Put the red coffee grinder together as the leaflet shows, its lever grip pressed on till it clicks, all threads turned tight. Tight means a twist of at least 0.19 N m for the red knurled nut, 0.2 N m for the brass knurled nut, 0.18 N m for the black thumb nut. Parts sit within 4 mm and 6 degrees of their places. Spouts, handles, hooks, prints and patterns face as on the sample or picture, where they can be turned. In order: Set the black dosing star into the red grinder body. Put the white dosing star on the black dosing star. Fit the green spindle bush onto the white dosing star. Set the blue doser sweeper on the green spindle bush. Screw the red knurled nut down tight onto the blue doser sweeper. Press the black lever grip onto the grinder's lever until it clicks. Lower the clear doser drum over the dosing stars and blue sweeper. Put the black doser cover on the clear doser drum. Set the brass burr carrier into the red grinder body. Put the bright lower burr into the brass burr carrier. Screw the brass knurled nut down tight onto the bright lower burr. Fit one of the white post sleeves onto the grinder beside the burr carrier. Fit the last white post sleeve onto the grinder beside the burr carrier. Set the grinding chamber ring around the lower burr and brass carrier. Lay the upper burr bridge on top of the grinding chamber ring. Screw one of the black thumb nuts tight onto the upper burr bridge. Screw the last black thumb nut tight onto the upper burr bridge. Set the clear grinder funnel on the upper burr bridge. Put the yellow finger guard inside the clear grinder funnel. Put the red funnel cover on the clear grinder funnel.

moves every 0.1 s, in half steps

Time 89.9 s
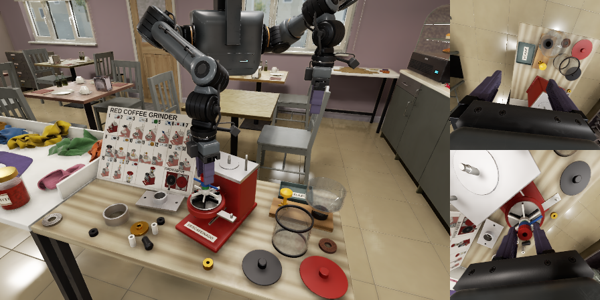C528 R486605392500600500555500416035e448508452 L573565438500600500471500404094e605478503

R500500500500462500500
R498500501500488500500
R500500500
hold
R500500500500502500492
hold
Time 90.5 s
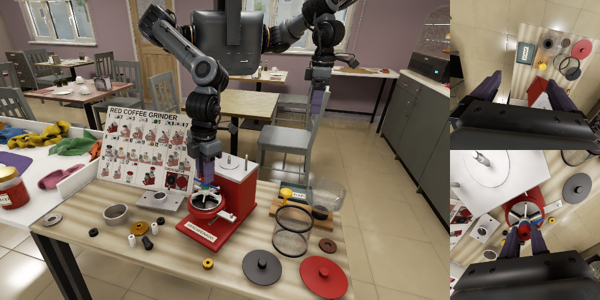C528 R486605392500600500564500423025e448506452 L573565438500600500471500404094e605478503

hold
R500500500500528500500
R500500500500560500500
R500500500500582500500
R500500500500594500500
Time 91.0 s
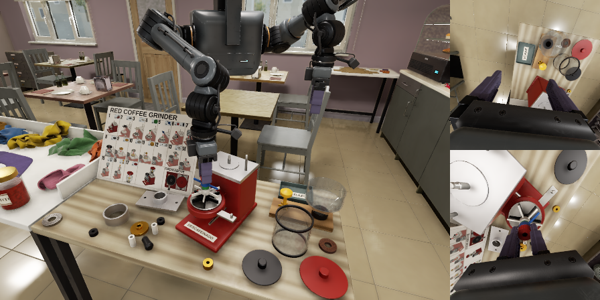C528 R486605392500600500520500402025e447509451 L573565438500600500471500404094e605479503

R500500500500600500500
R500500500500602500500
R500500500500602500500
R500500500500602500500
R500500500500604500500e500510500
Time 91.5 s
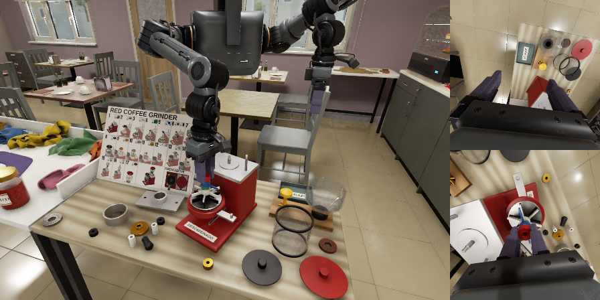C528 R486605392500600500437500423025e446515451 L573565438500600500471500404094e605478503

R500500500500604500500e500498500
R500500500500602500500e503494501
R500500500500602500500
R500500500500602500500e500502500
R500500500500602500500e500496500
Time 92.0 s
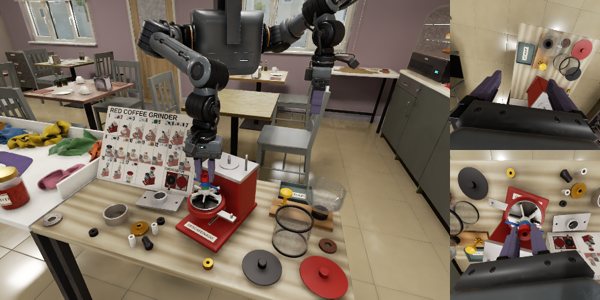C528 R486605392500600500401500511025e446515451 L573565438500600500471500404094e605478502

R500500500500602500500
R500500500500602500500e501500502
R500500500500604500500e500492500
R500500500500604500500
R500500500500602500500e497502499
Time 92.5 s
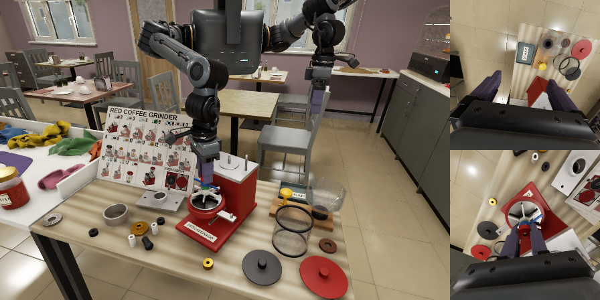C528 R486605392500600500463500593025e446516451 L573565437500600500471500404094e605478502

R500500500500602500500e501496502
R500500500500602500500e497498499
R500500500500602500500e500498500
R500500500500604500500
R500500500500604500500e501500502
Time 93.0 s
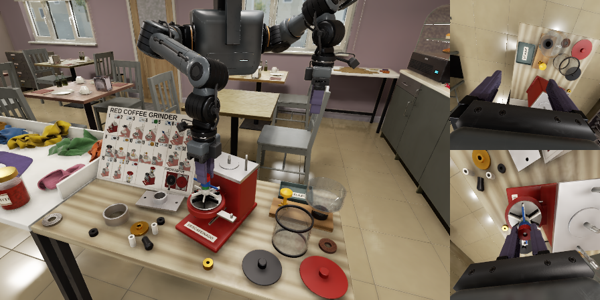C528 R486605392500600500558500582025e446516451 L573565438500600500471500404094e605478503

R500500500500602500500e497496499
R500500500500602500500e497496499
R500500500500604500500
R500500500500600500510e500502500
R500500500500588500500
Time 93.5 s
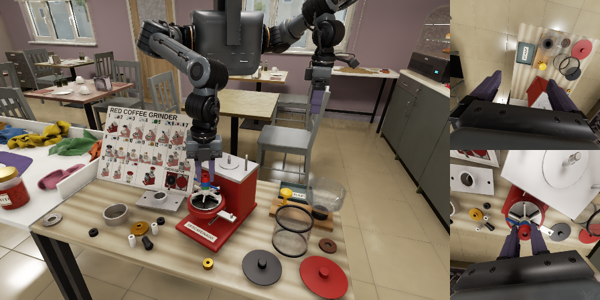C528 R486605392500600500600500508025e446516451 L573565438500600500471500404094e605478503

R500500500500570500500
R500500500500538500500
R500500500500512500500
R500500500
hold
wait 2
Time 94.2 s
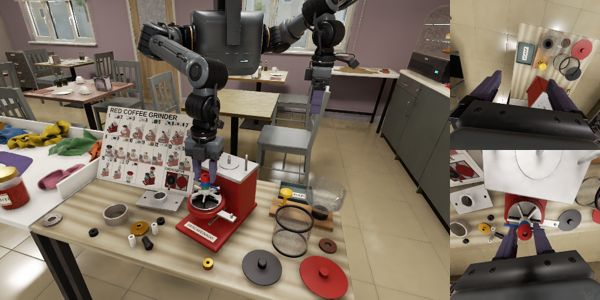C528 R486605392500600500597500475035e445517451 L573565438500600500471500404094e605478503

R500500500500470500500
R500500500500440500500e500480500
R500500500500420500500
R500500500500406500500
R500500500500400500500
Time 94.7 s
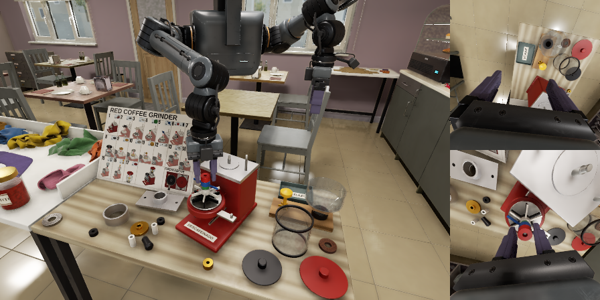C528 R486605392500600500595500532035e446513451 L573565438500600500471500404094e605479503

R500500500500398500500
R500500500500398500500
R500498500500398500500
R500500500500398500500e503496501
R500500500500398500500e497504499
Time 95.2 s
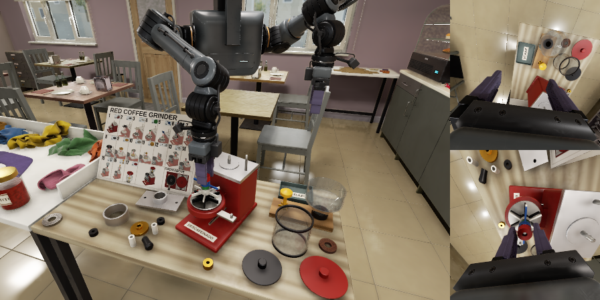C528 R486605392500600500525500597035e447510451 L573565438500600500471500404094e605479503

R500500500500398500500e497504499
R500498500500398500500
R500500500500398500500e500498500
R502500499500398500500e502506499
R499502498500398500500e504504500
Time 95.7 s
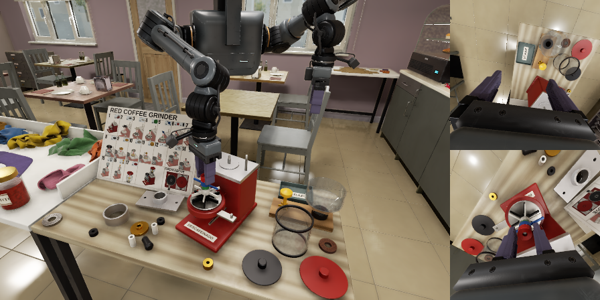C528 R486605392500600500433500575035e447510451 L573565438500600500471500404094e605478503

R500500500500398500500e500498500
R500500500500398500500e503498501
R500500500500398500500e500500500
R500500500500398500500e500500500
R500500500500400500471e500500500
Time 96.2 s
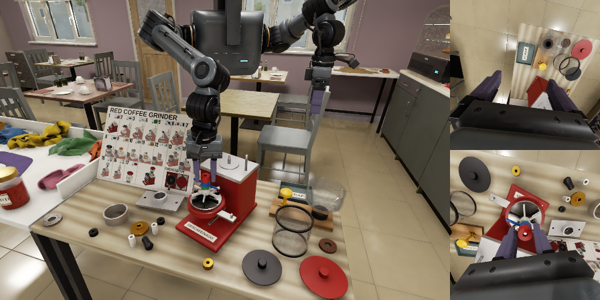C528 R486605392499600500401500486035e448510451 L573565438500600500471500404094e605478503

R500500500500412500500e500500500
R500500500500432500500
R500500500500462500500
hold
R500498500500498500500
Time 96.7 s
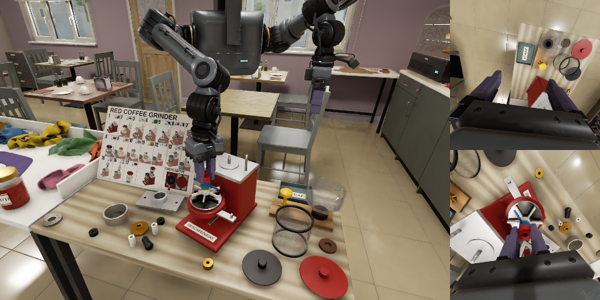C528 R486605392499600500421500439025e448509451 L573565438500600500471500404094e605478503

hold
hold
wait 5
R500496500500530500500
R501496502500562500500
R501496502500586500500
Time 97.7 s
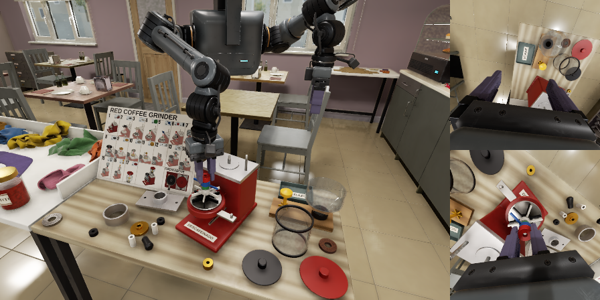C528 R486605392499600500406500466025e448511451 L573565438500600500471500404094e605478503

R501496502500596500500
R501496502500576500500
R501496502500550500500
R501496502500538500500
R501496502500536500500
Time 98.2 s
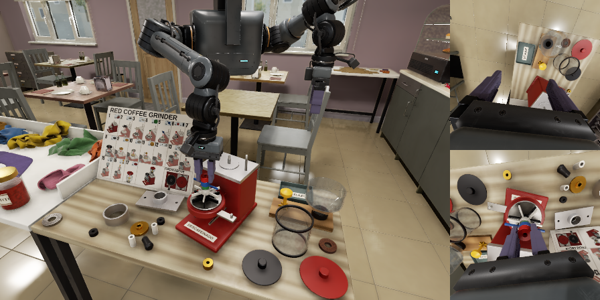C528 R486605392500600500403500524025e447515451 L573565438500600500471500404094e605478503

R501496502500536500500
R501496502500542500500e497498499
R501496502500566500500e497496499
R501496502500588500500e497496499
R501496502500576500500
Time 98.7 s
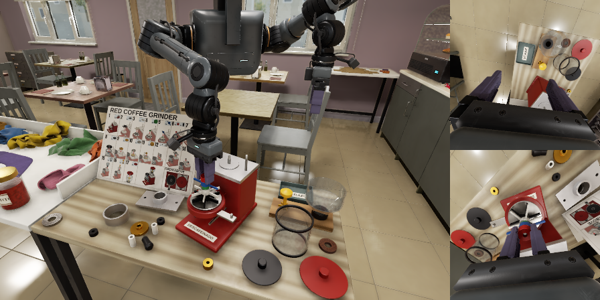C528 R486605392500600501428500570025e446516451 L573565438500600500471500404094e605478503

R501496502500550500500e497496499
R501496502500538500500
R501496502500536500500e498492501
R501496502500536500500
R501496502500536500500
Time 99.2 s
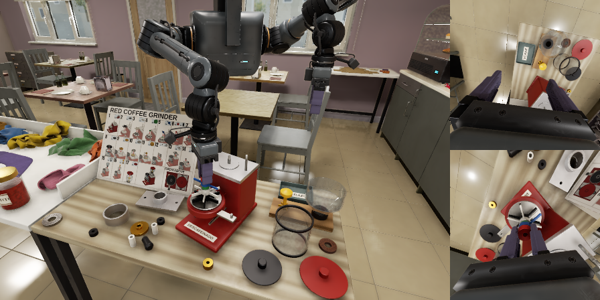C528 R486605392500600500465500594025e446515451 L573565438500600500471500404094e605479503

R501496502500546500500e497498499
R501496502500552500500
R501496502500540500500
R501496502500526500500
R501496502500522500500e501490502
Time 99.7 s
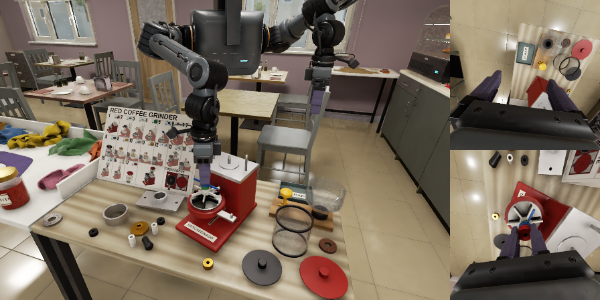C528 R486605392500600500501500600025e446516451 L573565438500600500471500404094e605478503

R501496502500520500500
R501496502500520500500
R501496502500522500500
R501496502500536500500e497496499
R501496502500548500500e501490502
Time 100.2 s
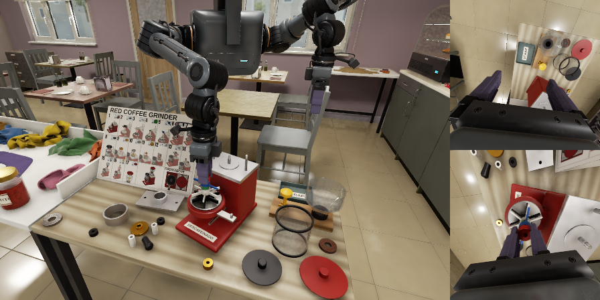C528 R486605392500600500528500596025e446516451 L573565437500600500471500404094e605478503

R501496502500542500500
R500500500500492500500 L500500500
hold
hold
hold
hold
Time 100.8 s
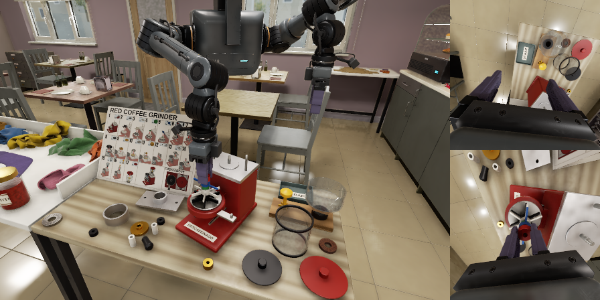C528 R486605392500600500530500596025e446515451 L573565438500600500471500404094e605478503

R500500500500510500500
R500500500500522500500
R500500500500518500500
hold
hold
hold
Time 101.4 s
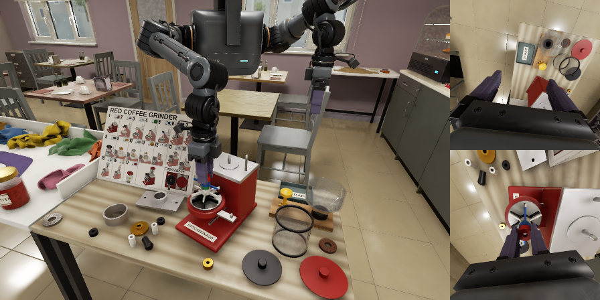C528 R486605392500600500538500592025e446515451 L573565437500600500471500404094e605478503

hold
R500502500
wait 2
R500502500500516500500
R500502500500526500500e500500500
R500502500500520500500
hold
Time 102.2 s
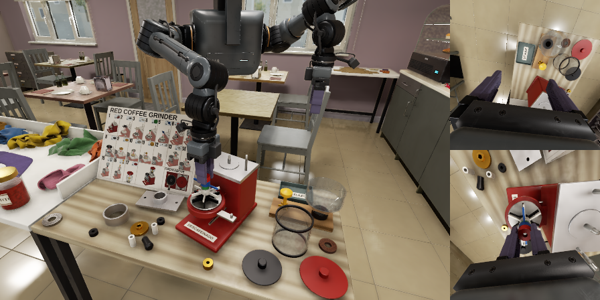C528 R486605392500600500547500588025e446515451 L573565437500600500471500404094e605478502

hold
hold
R500502500500518500500
R500502500500532500510
R500502500500524500500
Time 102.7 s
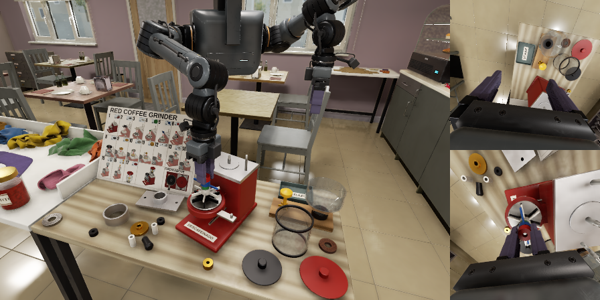C528 R486605392500600500559500581025e445516451 L573565437500600500471500404094e605478503

hold
hold
hold
R499500498500504500500
hold
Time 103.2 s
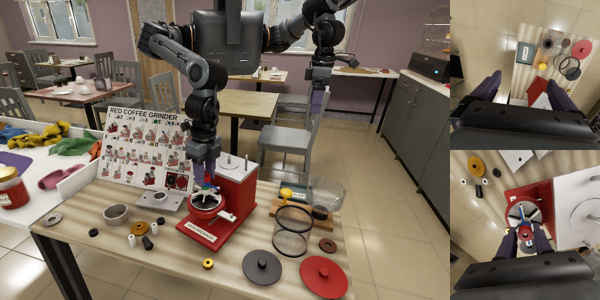C528 R486606392500600500561500579035e445516451 L573565437500600500471500404094e605478503

hold
hold
R500500500500500500503
hold
hold
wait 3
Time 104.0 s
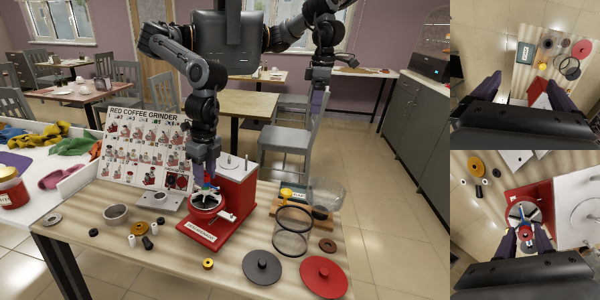C528 R486606392500600500561500579038e445516451 L573565437500600500471500404094e605478503

R500490500e497486499
R500478500e498476501
R502464499e497470502
R500460500e499470503
R500466500
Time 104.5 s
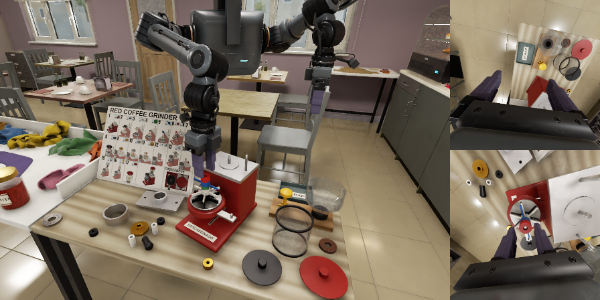C528 R486599392500600500561500579038e445510451 L573565438500600500471500404094e605478503

R500478500
R501490502
hold
hold
hold
B500500503
